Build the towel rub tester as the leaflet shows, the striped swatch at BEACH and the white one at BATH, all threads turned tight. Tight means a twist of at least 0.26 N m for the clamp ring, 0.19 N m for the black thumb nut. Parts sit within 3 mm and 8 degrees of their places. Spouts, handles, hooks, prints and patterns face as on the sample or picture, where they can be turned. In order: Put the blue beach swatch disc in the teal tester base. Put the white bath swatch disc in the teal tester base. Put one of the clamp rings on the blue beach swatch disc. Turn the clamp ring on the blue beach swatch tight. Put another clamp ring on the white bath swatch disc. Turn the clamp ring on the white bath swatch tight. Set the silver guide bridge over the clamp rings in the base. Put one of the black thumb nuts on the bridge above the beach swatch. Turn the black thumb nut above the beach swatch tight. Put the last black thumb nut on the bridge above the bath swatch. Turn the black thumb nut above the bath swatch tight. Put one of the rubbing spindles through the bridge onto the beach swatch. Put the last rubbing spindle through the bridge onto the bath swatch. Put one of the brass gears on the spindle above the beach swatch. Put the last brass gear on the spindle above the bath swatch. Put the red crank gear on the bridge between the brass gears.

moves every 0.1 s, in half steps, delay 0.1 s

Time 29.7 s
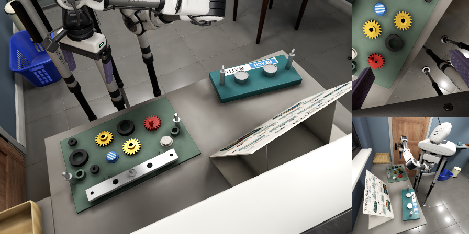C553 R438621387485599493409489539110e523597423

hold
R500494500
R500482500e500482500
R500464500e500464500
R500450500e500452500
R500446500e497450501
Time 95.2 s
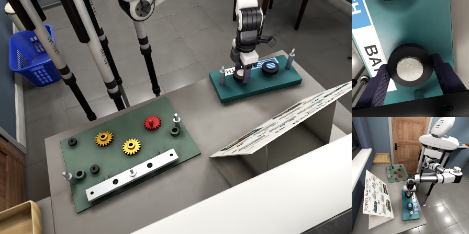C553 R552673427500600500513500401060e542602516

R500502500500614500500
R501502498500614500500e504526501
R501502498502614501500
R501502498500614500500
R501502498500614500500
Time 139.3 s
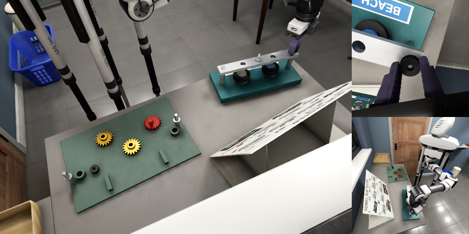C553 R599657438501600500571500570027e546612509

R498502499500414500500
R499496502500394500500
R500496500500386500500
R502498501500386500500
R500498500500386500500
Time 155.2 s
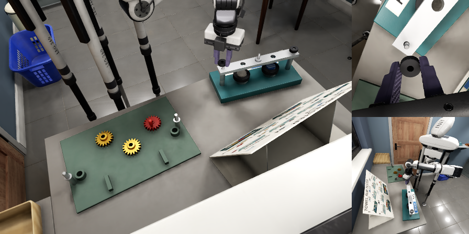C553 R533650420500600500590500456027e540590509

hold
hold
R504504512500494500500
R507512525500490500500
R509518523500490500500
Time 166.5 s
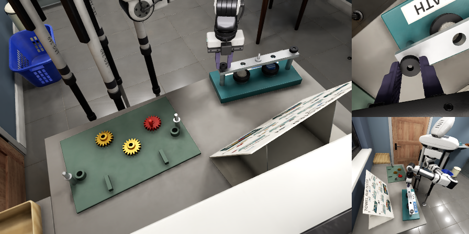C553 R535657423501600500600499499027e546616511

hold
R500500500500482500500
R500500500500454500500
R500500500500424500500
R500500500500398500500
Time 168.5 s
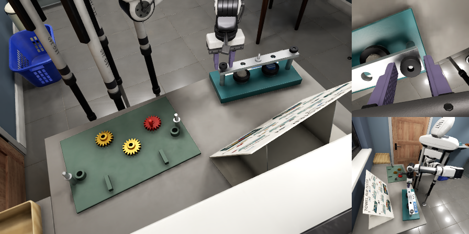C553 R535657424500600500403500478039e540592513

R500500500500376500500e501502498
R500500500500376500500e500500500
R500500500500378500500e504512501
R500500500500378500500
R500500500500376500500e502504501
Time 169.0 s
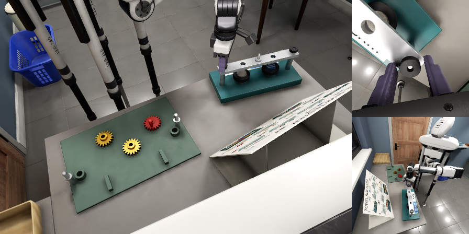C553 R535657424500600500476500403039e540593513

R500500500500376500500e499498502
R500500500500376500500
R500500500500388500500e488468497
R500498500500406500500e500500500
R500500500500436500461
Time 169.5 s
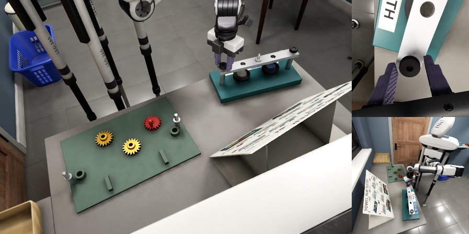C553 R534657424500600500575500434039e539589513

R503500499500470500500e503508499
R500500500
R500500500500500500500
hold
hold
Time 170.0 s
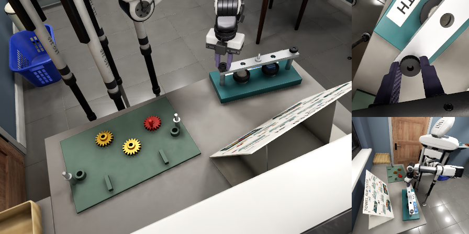C553 R534657424500600500591500458028e539591513

R501500498500516500500
R501502498500544500500
R501502498500576500500
R501502498500604500500
R501502498500620500500e516546499
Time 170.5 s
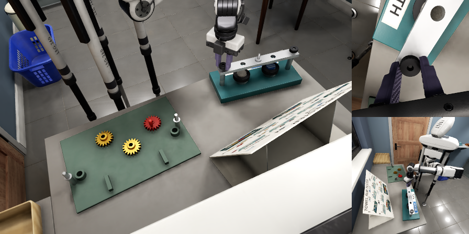C553 R534657424500600500575500434027e540593513

R500502500500624500500
R500502500500624500500
R501502498500626500500
R501502498500626500500
R501502498500624500500e511542495
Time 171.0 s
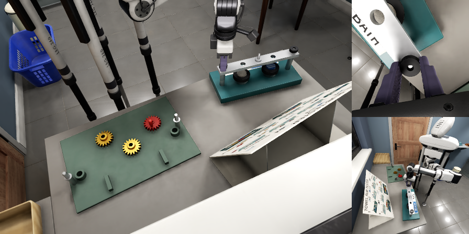C553 R534657424500600500477500403027e543603513

R500502500500624500500
R500504500500624500500
R500504500500626500500e502514497
R501506498502626501500e501498498
R500508500502624501500
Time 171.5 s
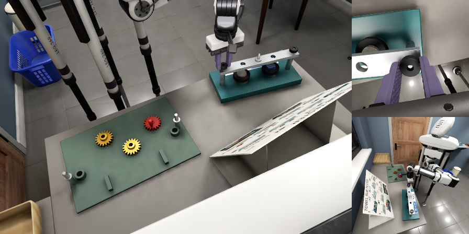C553 R535657424501600500403500477027e545611512

R498510499499624502500
R498512499499624502500e499502502
R498512499499626502500e498494503
R498512499502626501500e503512499
R500512500502624501500e501506498
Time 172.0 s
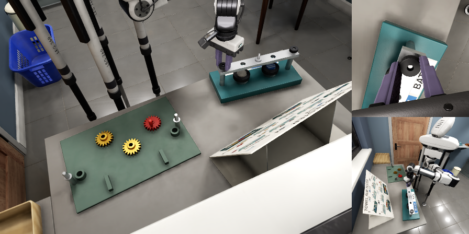C553 R535657424500600499436501577027e545611512

R498512499502624501500e500496500
R498512499501624503500e501506498
R498512499501626503500e503516499
R500512500500626500500e499498502
R498512499500626500500e500500500
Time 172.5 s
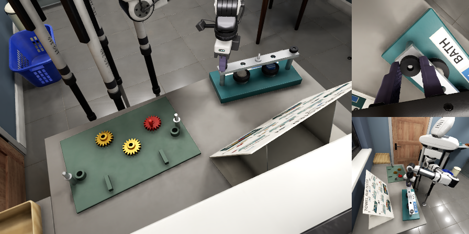C553 R535657424500600500540500592027e545612512

R498512499500624500500
R498512499502614501500
R500512500502596501500
R500512500500566500500
R500512500499532502500
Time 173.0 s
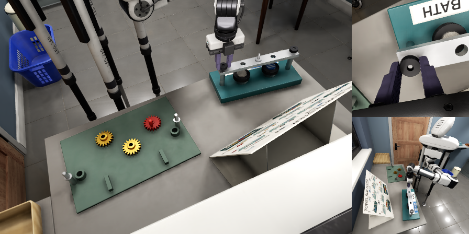C553 R535657424501600500599499514027e546615511

hold
hold
R498510499502500501512
R500508500502496501500
R500508500500474500500
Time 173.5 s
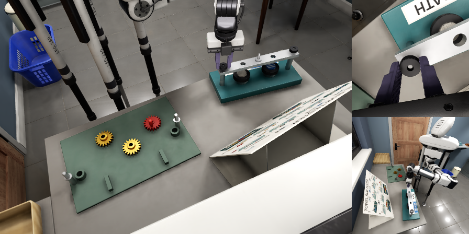C553 R535657424500600500600500500027e546616511

R500508500500444500500
R500506500500416500500
R500500500500398500500
R500496500500388500500
R500496500500386500500
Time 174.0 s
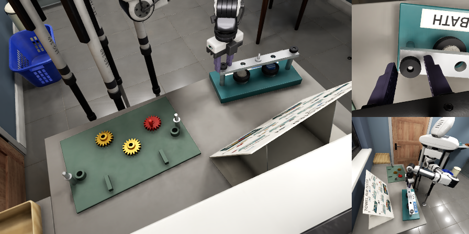C553 R535658423500600500580500560039e545612512

R500498500500386500500
R500500500500388500500
R500500500500388500500
R500500500500386500500
R500500500500386500500
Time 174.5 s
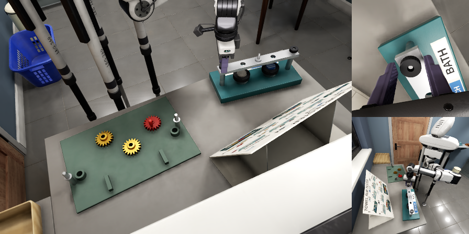C553 R535657423500600500490500600039e543604513

R500500500500388500500
R500498500500388500500
R501498498498386499500
R500500500498386499500
R500500500500390500500e497492501
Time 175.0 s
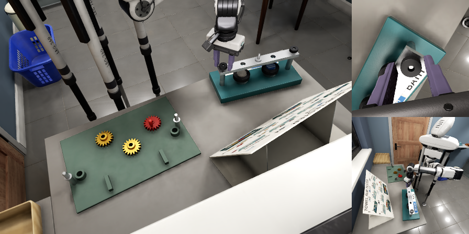C553 R535657423500600500410500544039e541594513

R500500500500406500500e502506501
R500502500500426500461
R502500501500458500500
R500500500500484500500
R500500500
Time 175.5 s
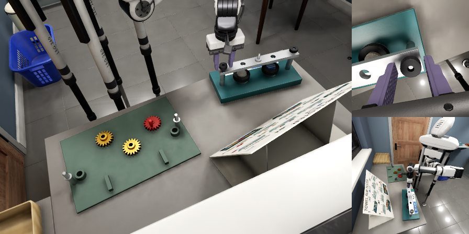C553 R535657424500600500402500481039e540592513

hold
hold
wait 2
R500500500500504500500
R500504500500528500500
R500508500500556500500
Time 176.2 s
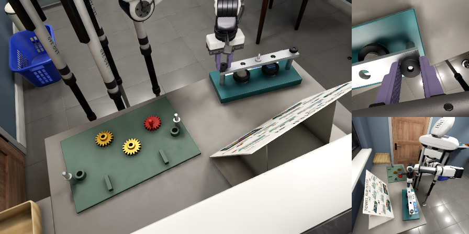C553 R534657423500600500401500484027e540592513

R502508501500584500500
R502508501500604500500
R502508501500612500500
R502510501500614500500
R502510501500616500500
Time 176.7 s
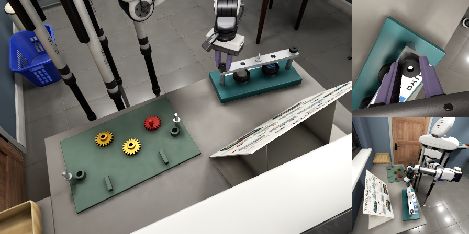C553 R534657423500600500421500561027e542599513

R502510501500616500500
R502510501500616500500
R503510499500616500500
R501510498500616500500
R501510498500614500500
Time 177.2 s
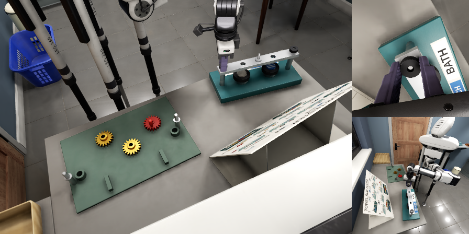C553 R534657424500600500512500599027e544608513

R501510498500614500500
R501510498500612500500
R501510498500598500500e500500500
R501510498500578500500e498488503
R501510498500546500500e498490503
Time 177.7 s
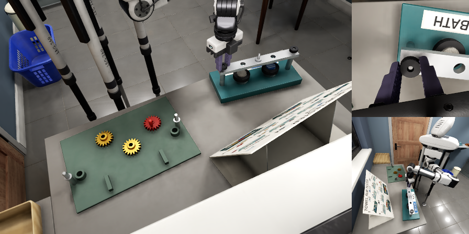C553 R535657424500600500586500550027e545612512

Re500502500
hold
hold
R501506498500504500515
R501504498
R501502498
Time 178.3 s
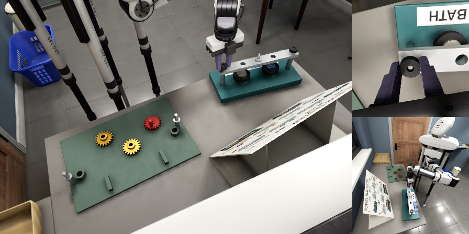C553 R535657424500600500592500539027e545611512

hold
R498500499
hold
hold
hold
R500482500
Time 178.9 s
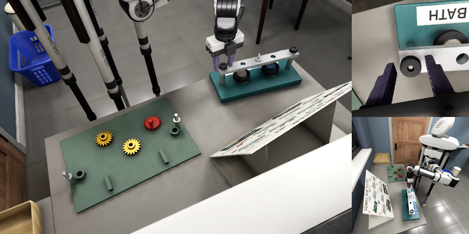C553 R535658423500600500593500538042e545611512

R497464498500494500492
R490456490497478498500
R484464481493460495500
R475476473492444494500
R471488468489432495500
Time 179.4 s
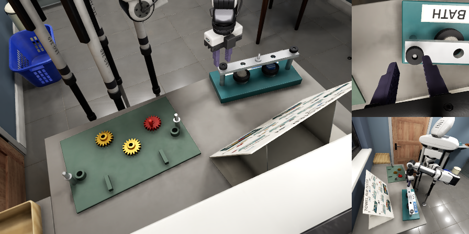C553 R533650422502600498586499551034e545606511

R468496466485426497500
R466498465481426499500
R464498463481426504500
R464498463479426505500
R466500465479426510500
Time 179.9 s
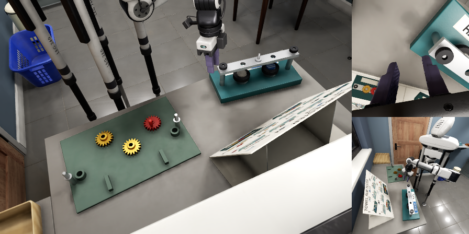C553 R524648413508599487539508592034e544598506

R464500463477428513500
R464500463476428517500
R462502464478428521500
R460502463479430524500
R459502460479432527500
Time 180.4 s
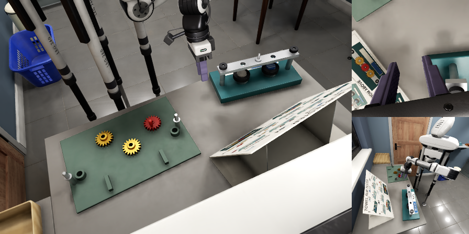C553 R515649404508596474473527592034e544593502

R459504460480432530500
R458508462482432534500
R455512459484434538500
R453516458485436540500
R452522457487442540500
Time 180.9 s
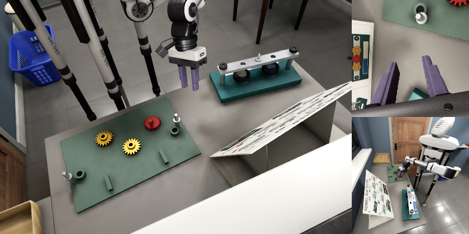C553 R504650393502592461419524554034e546592495

R453528458491450535500
R462530464494464527500
R471526475495478518500
R485514487499488509500
hold
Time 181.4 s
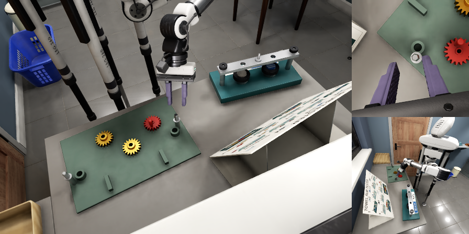C553 R493657384493588454402501518034e548595485

R500500500500500500500
hold
R500504500e502494497
R500516493
R496532488
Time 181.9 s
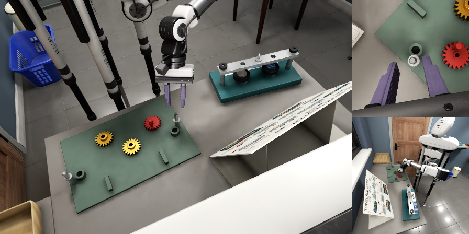C553 R492657383493588453401500516034e548595483

R496546488
R500550490
R499544494
R499534497
R500518500
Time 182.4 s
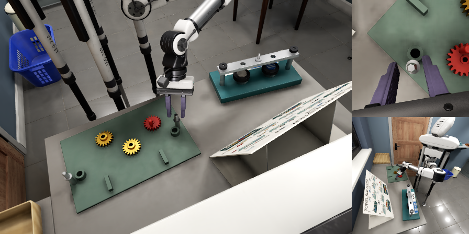C553 R492668381492588453401500516034e550600478

hold
hold
R500500500500500500466
hold
hold
hold
